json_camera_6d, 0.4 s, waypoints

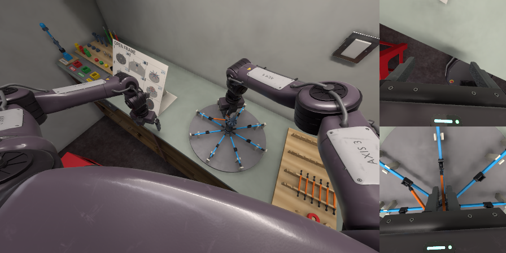R 196 -63 763, 0 51 86, 99 -14 8, 15. L -219 -3 759, 0 51 86, 96 23 -13, 110. Base. Camera 1482, 0 -50 -86
{"right": {"position": [0.196, -0.063, 0.763], "rotation": [-0.164, -0.851, 0.499, 0.987, -0.141, 0.084], "gripper": 0.015}, "left": {"position": [-0.219, -0.003, 0.759], "rotation": [0.264, -0.832, 0.488, 0.965, 0.227, -0.134], "gripper": 0.110}, "base": [0.000, 0.000, 0.000]}

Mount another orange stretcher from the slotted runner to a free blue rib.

{"right": {"position": [0.196, -0.065, 0.758], "rotation": [-0.163, -0.851, 0.500, 0.987, -0.140, 0.084], "gripper": 0.020}, "left": {"position": [-0.219, -0.003, 0.759], "rotation": [0.264, -0.833, 0.487, 0.965, 0.227, -0.134], "gripper": 0.110}, "base": [0.000, 0.000, 0.000]}
